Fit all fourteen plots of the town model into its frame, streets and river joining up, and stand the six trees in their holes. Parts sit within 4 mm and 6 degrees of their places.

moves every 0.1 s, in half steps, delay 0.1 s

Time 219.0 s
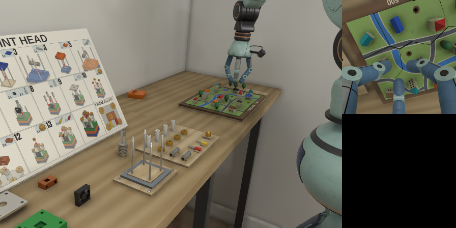C521 R570575551499600497402499478026t500479647i518511647m482510647e587455490

R551502598504524499500
R548506593504520499500
R538514572504516499500
R522524539
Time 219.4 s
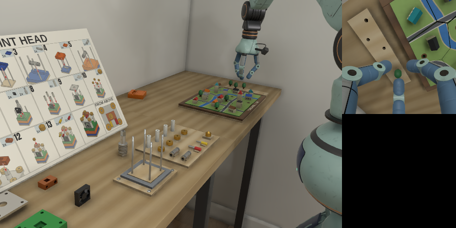C521 R583576574500600499400500498026t500479647i518511647m482510647e593467503

R508524516502502499500
R501514504
hold
hold
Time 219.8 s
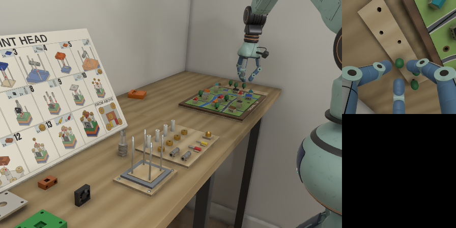C521 R585580578500600500400500501026t500479647i518511647m482510647e594470506

hold
R500516500
R500530500
R499532498
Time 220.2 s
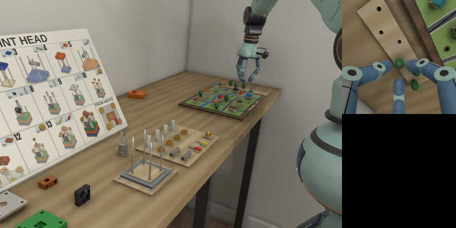C521 R585583578500600500400500500026t500479647i518511647m482510647e594472507

R499524498
R502514499
hold
hold
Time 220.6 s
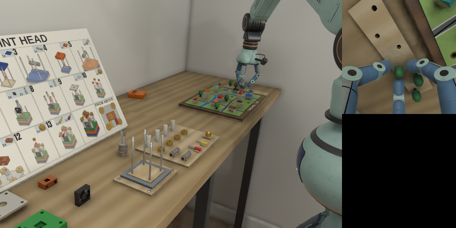C521 R585587578500600500400500500026t500479647i518511647m482510647e593473508

hold
Rt500506500i495497500m505498500
hold
Rt500506500i495497500m505497500
Rt500506500i495497500m505497500
